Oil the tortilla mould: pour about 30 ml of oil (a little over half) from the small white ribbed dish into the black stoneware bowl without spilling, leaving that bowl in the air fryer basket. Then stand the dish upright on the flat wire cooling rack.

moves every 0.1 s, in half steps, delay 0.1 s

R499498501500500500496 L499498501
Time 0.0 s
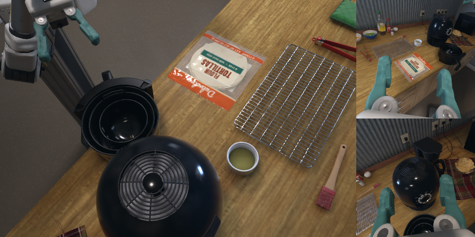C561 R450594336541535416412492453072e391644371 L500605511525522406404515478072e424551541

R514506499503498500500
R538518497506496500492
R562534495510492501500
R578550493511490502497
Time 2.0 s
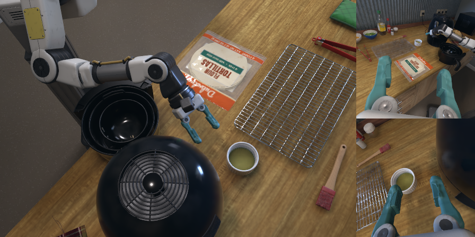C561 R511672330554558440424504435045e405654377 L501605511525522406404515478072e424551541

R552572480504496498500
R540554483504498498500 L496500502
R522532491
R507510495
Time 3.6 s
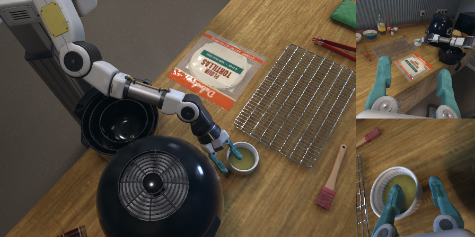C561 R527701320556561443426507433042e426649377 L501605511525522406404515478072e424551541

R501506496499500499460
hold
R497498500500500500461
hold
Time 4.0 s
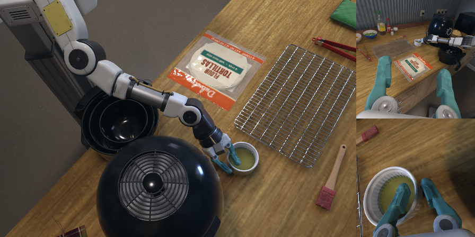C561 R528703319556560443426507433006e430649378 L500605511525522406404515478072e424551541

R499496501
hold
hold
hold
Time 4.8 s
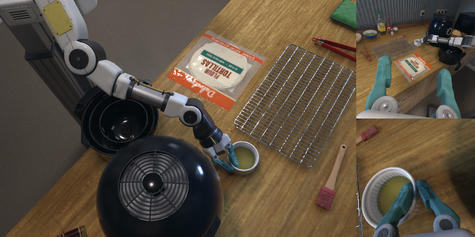C561 R528703319556561443426506433003e430648378 L501605511524522406404515479072e424551541

hold
hold
R494480503
R488462508
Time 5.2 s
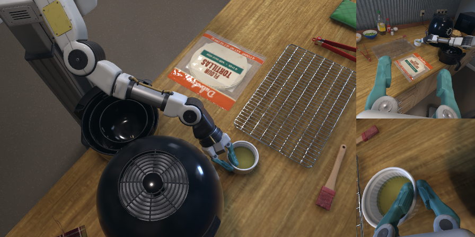C561 R528702319556561443426506433003e429649378 L501605511524522406404515479072e424551541

R475446518
R460436528e439524498
R442434542
R431438551e418524506
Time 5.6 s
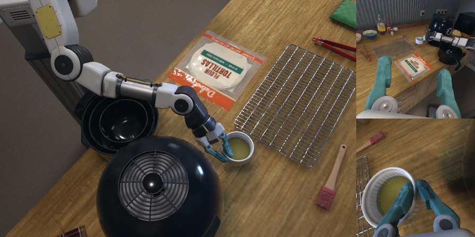C561 R522692323556561443426506433003e420651377 L501605511524522406403515479072e424551541

R426440557e415512503
R426442557e416500499
R424446555500498500500e419490496
R423446557e419486499
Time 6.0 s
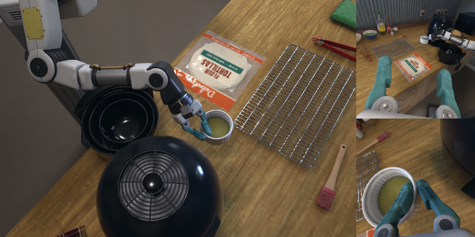C561 R507680335556560443426506433003e402655378 L500605511524522406403515479072e424551541

R422446558e422474493
R424444555e422432466
R427452544500498500500e427362432
R429464532499496501500e440310423
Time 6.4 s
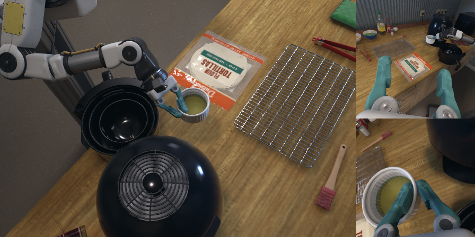C561 R492669347557560444427506432003e386648376 L501605511524522406403515479072e424551541

R427476517497494506500e464286442
R422488499493490510500e485276472
R416496482489488512500e500288503
R408500470488486513500e512312528
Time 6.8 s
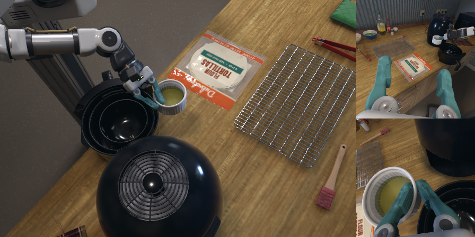C561 R477665349558559444431500428003e376607364 L500605511524522406404515479072e424551541

R401502463486486515500e520344543
R397504459485484516500e523376546
R398506457485484516500e520410543
R404504460486484515500e517436535
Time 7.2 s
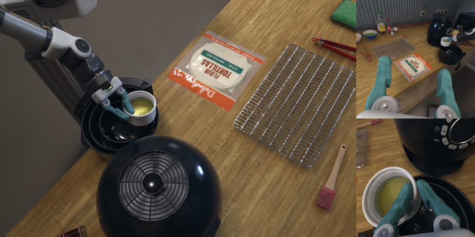C561 R457666341558560445440486421003e379575371 L500605511525522406404515479072e424551541

R411504464488486513500e511458526
R430502470489488512500e506474517
R447502478492492509500e503486511
R468500487496496504500e502494507
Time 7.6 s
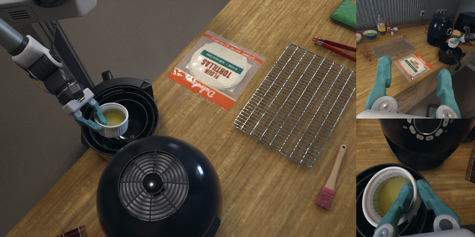C561 R440667334558560446450474418003e381565377 L500605511525522406404515479072e424551541

hold
hold
hold
hold
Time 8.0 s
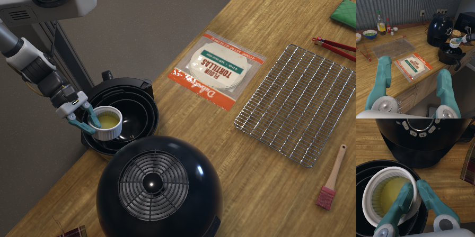C561 R438668333558561445451472417003e381564378 L500605511525522406404515479072e424551541

hold
hold
R500498503
hold
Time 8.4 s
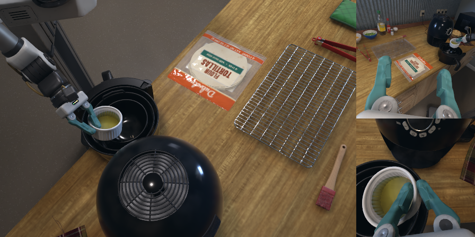C561 R438668333558561445451472417003e381564378 L500605511525522406404515479072e424551541

hold
hold
hold
hold
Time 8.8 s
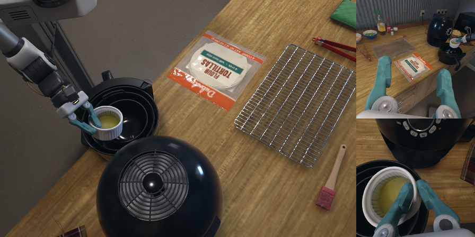C561 R438668333558561445451472417003e381564378 L500605511525522406404515479072e424551541

hold
hold
hold
R501496501494494503500e517494497
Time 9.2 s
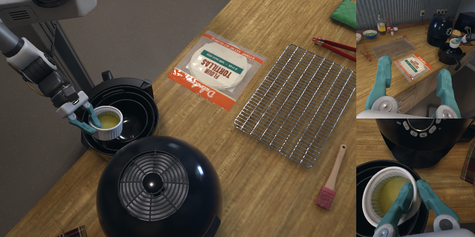C561 R438668333558561445451472417003e381564378 L500605511525522406404515479072e424551541

R507494501488488510500e535488494
R510492501484482515500e548484495
R511492502481480518500e551482498
R513492501481480518500e551484501
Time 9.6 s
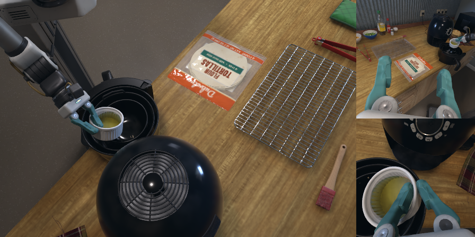C561 R440667333558560446462462416003e387562377 L500605511525522406404515478072e424551541

R511492502481482518500e547488502
R509492503484484515500e534492502
R507494504486486512500e521494501
R507494504488488510500
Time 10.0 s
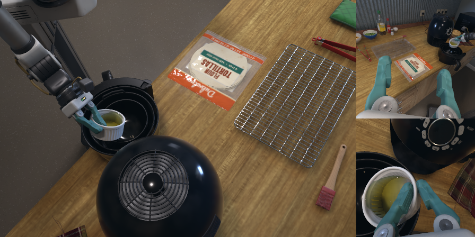C561 R442666333558560445478447418003e396559377 L501605511525522406404515478072e424551541

R506496505489488509500
R507496507489488509500
R507496507489488512500
R507494507489488512500
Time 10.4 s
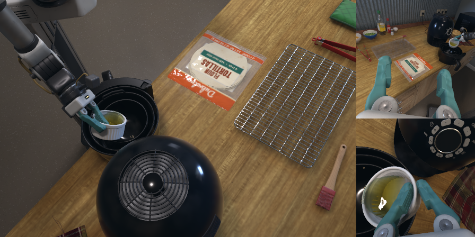C561 R444666334558560445489439421003e399559377 L500605511525522406404515478072e424551541

R507494507488488510500
R507494507488488510500
R507494507488488510500
R507494507489488509500
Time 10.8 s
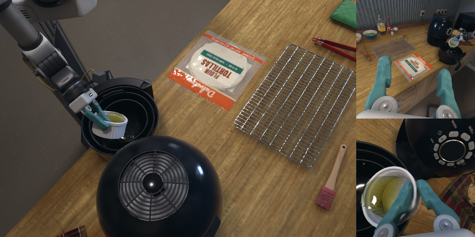C561 R446665335558560445501432427003e402558377 L500605511525522406404515478072e424551541

R505494507492490509500
R502496504495494506500
hold
hold
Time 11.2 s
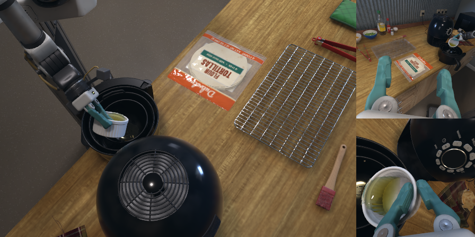C561 R447665336558560445509428431003e404557378 L501605511525522406404515478072e424551541

hold
hold
hold
hold
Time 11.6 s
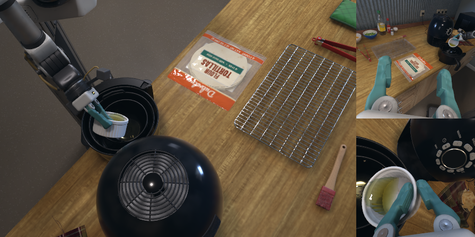C561 R447665336558560445509429431003e404557378 L500605511525522406404515479072e424551541

hold
hold
hold
hold
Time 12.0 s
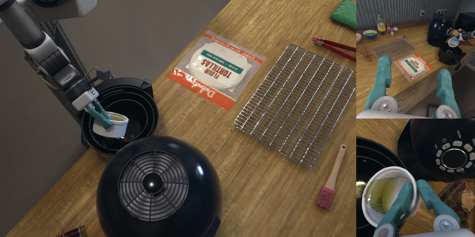C561 R447665336558560445509429431003e404557378 L500605511525522406404515479072e424551541

R500496503499498501500
R500496503497498503500
R499496504497498503500
R499496504499498501500
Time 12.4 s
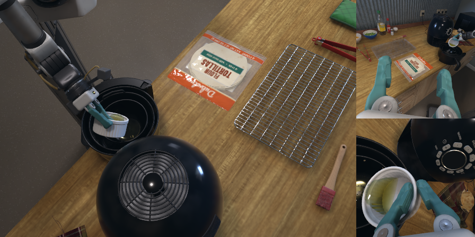C561 R447665336558561445511428432003e405557378 L500605511525522406404515479072e424551541

hold
R494498500504504496500
R490500496510510490500
R484502494515516484500
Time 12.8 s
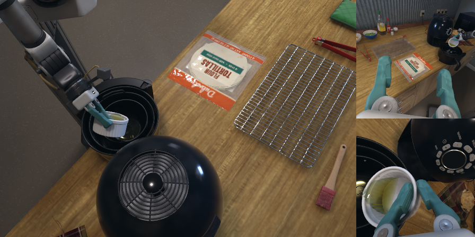C561 R447665336558561445509429430003e405557378 L501605511524522406404515479072e424551541

R480504492521520481500
R481502494522522479500
R481500494521522481500
R481500496521522481500
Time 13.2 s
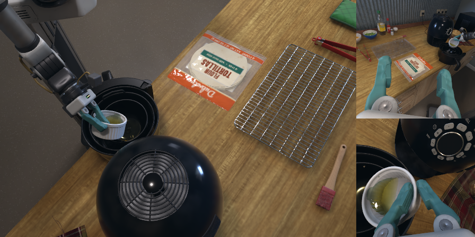C561 R444666334558560446489439421003e400559377 L500605511524522406404515479072e424551541

R481502496522522479500
R483502498522522479500
R484502499522522482500
R494502503522522482500
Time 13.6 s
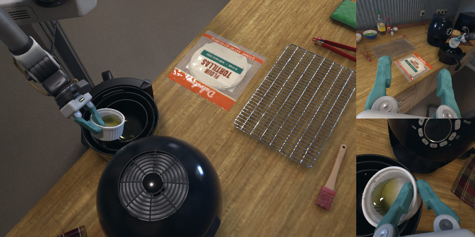C561 R441667333558560445468455416003e395560376 L500605511524522406404515479072e424551541

R513502507522522479500
R550500514522518479500
R587496521522514482500
R606494524521512484500
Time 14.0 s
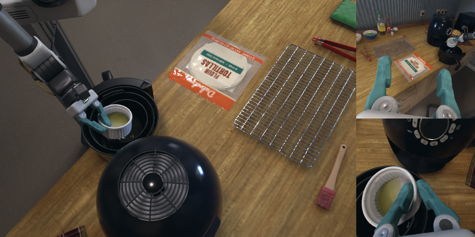C561 R447667334559560447451474417003e394561375 L500605511525522406404515478072e424551541

R609494527521512484500
R606494527521512484500
R606494527519512482500
R604496526518510484500
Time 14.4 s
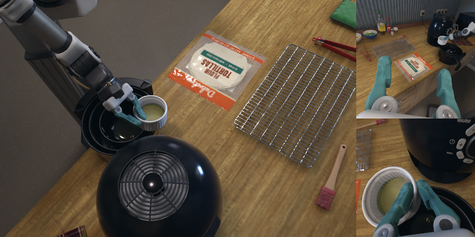C561 R470667339561561450442492419003e405563372 L501605511525522406404515478072e424551541

R604500523515508487500e552530485
R603510522510502493500e552540482
R601520520504496496500
R601524520503494497500
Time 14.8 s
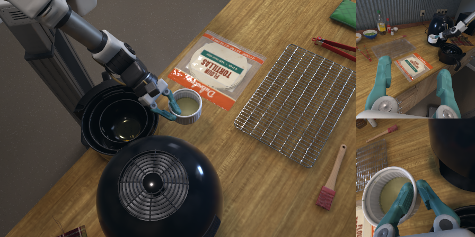C561 R492669343564561453438504422003e416569369 L501605511525522406404515478072e424551541

R601526520501494499500
R601528520500492500500
R600528519499492499500
R598526517499492499500
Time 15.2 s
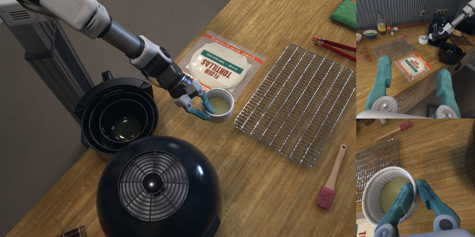C561 R514676346566561456442505419003e431579368 L501605511525522406404515478072e424551541

R598526518499492499500
R598526518499492499500
R600526519500492500500
R600526519500492500500e571558552
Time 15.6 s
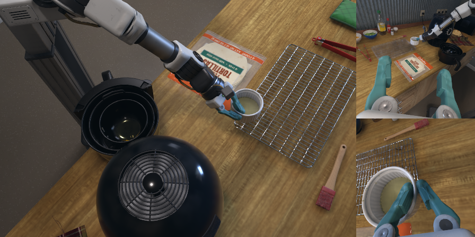C561 R536682350569561460446506416003e446591372 L501605511525522406404515478072e424551541

R594528516497492500500
R577532514497494500500
R558536511499496499500
R536536506
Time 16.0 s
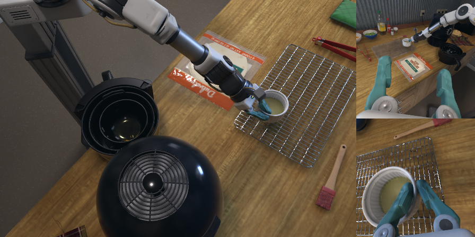C561 R555690353570561463449505414003e460604384 L501605511525522406404515478072e424551540

R519536504
R507530501
R503520500
R500508500
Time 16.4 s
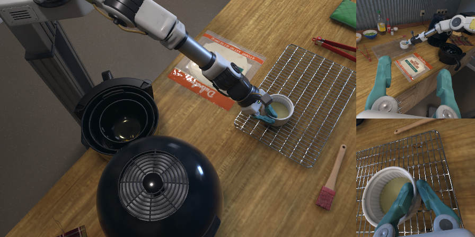C561 R560698353570561463450505414003e463617391 L501605511525522406404515478072e424551540

hold
hold
R494500500500500500530
hold
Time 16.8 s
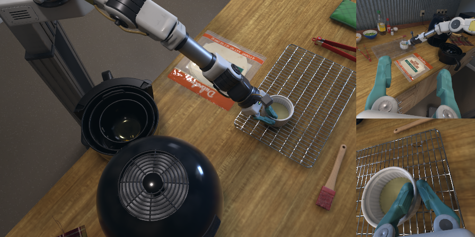C561 R560699353570561463450505414003e464620392 L501605511525522406404515479072e424551540

hold
hold
R497498500
hold
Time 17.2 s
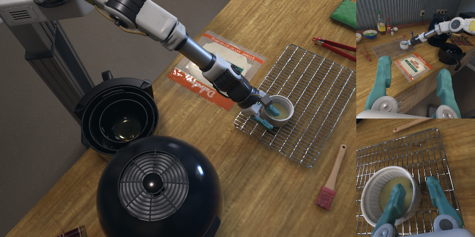C561 R560699353570561463450505414036e463620392 L501605511524522406404515479072e424551541

R496494502
R486478506
R476458511500500500511
R461434518
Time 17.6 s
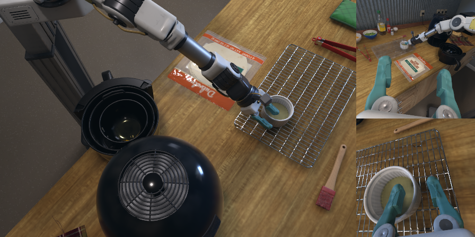C561 R558696354570561463450505414036e463617391 L501605511524522406404515479072e424551540

R449422526500498500527
R440416529
R440420529500500500530
R449434526e472418495
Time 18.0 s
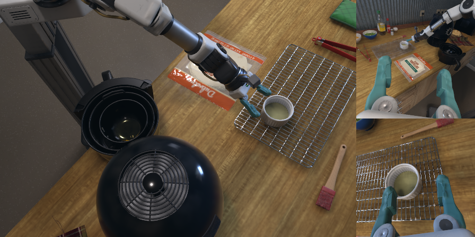C561 R548681359571560463450505413069e457596382 L500605511524522406404515479072e424551541

R460448520
R476470511
hold
hold
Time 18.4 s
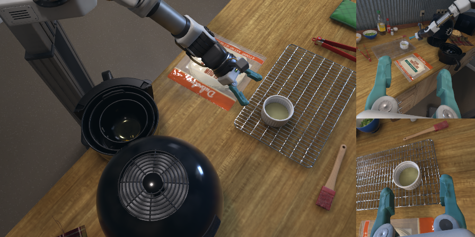C561 R542672363571560463450505413072e452583381 L500605512524522406404515479072e424551541

hold
hold
hold
R496496502
